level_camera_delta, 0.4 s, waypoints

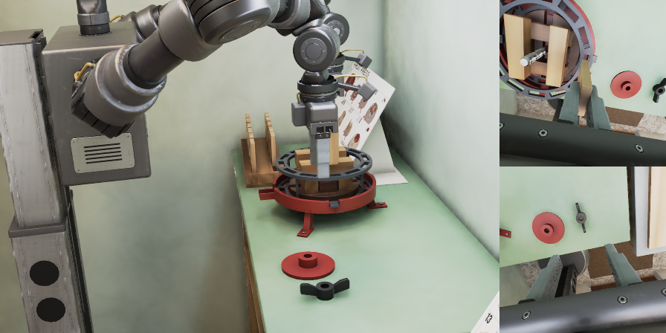R 101 405 1118, 0 100 0, 9 0 -100, 60. L 152 422 1426, -1 100 0, 6 0 -100, 11. Base. Camera 676, -2 34 94, 100 6 0

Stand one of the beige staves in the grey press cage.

R500500501 L503518494500498499489 B500500500
